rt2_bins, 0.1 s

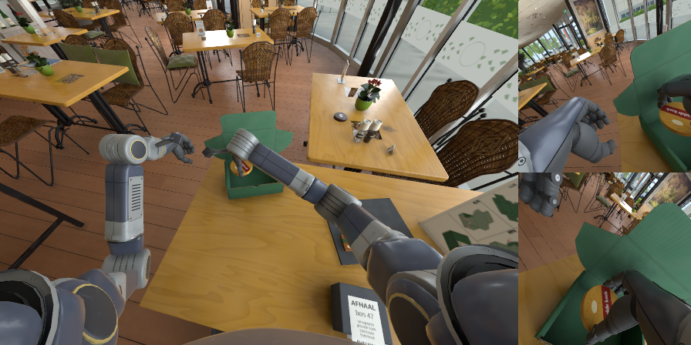R 567 51 132, 0 0 -100, 99 11 0, 84, tips 14 -4 125, 21 95 127, 3 94 126, -12 93 122, -28 95 107. L 553 222 208, 16 -27 -95, -99 -7 -15, 28, tips 15 -25 124, 21 -68 125, 4 -69 125, -13 -69 121, -28 -71 109. Base. Head -3 52. Camera 110 -3 658, 62 -3 -78, -5 -100 0

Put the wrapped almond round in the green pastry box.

0 128 128 119 128 128 128 73 128 128 128 128 128 128 128 128 128 128 128 128 128 128 128 128 128 128 128 128 128 179 128 128 128 128 128 128 128 128 128 128 128 128 128 128 128 128 128 128 128 128
